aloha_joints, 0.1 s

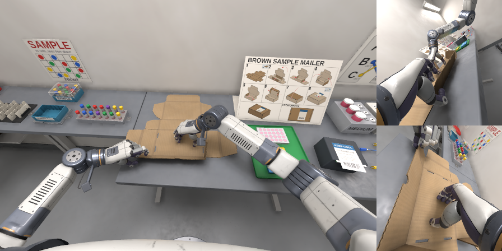R joints 44 18 -59 86 59 -62 -22, 527 39 18, 1 1 -100, 30 95 1, 58, tips 15 7 125, 22 79 125, 4 80 125, -12 81 121, -28 83 109. L joints -10 42 -5 103 117 -55 -86, 423 205 40, 25 -59 -77, -30 71 -64, 29, tips 16 -16 107, 16 -77 108, 6 -44 74, -10 -40 66, -22 -39 60. Torso joints 712. Base. Head 3 50. Camera 126 5 619, 64 4 -77, 6 -100 0
[-0.183, 0.737, -0.082, 1.790, 2.045, -0.967, -1.494, 0.30, 0.016, -0.016, 0.107, 0.016, -0.077, 0.108, 0.006, -0.044, 0.074, -0.010, -0.040, 0.066, -0.022, -0.039, 0.060, 0.768, 0.313, -1.022, 1.508, 1.033, -1.083, -0.392, 0.60, 0.015, 0.007, 0.125, 0.022, 0.079, 0.125, 0.004, 0.080, 0.125, -0.012, 0.081, 0.121, -0.028, 0.083, 0.109, 0.712, 0.000, 0.000, 0.000, 0.061, 0.878]

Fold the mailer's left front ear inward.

[-0.183, 0.737, -0.084, 1.792, 2.043, -0.964, -1.492, 0.30, 0.016, -0.016, 0.107, 0.016, -0.078, 0.108, 0.006, -0.044, 0.075, -0.010, -0.040, 0.066, -0.022, -0.039, 0.060, 0.759, 0.319, -1.026, 1.501, 1.035, -1.080, -0.400, 0.61, 0.015, 0.007, 0.125, 0.022, 0.080, 0.125, 0.004, 0.081, 0.125, -0.012, 0.081, 0.121, -0.028, 0.083, 0.109, 0.712, 0.000, 0.000, 0.000, 0.061, 0.878]
